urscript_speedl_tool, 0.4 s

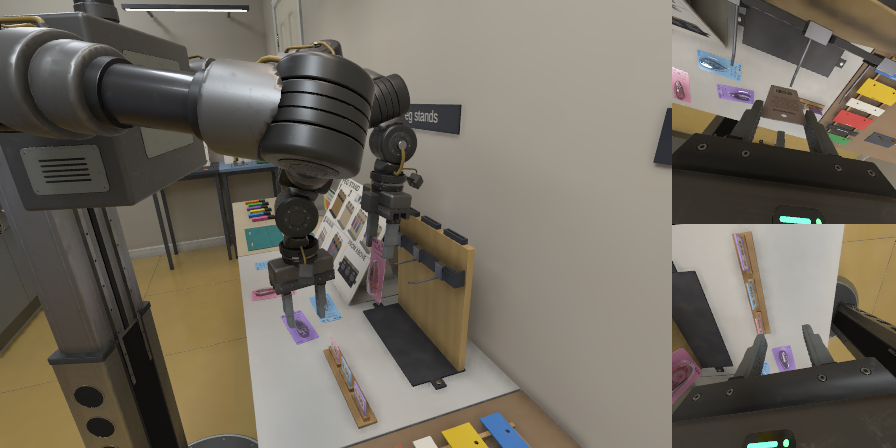R -78 392 570, 0 100 0, -90 0 -44, 50. L 73 297 662, -13 99 -6, 41 0 -91, 57. Base. Camera 543, -2 34 94, 100 5 0

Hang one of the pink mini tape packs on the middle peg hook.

speedl(in_tool([0.000, 0.000, 0.000, 0.00, 0.00, 0.00]), a=5) # right
rq_move(139) # right
speedl(in_tool([0.025, 0.005, 0.067, 0.01, 0.09, 0.21]), a=5) # left
rq_move(136) # left
set_base([0.000, 0.000, 0.000])
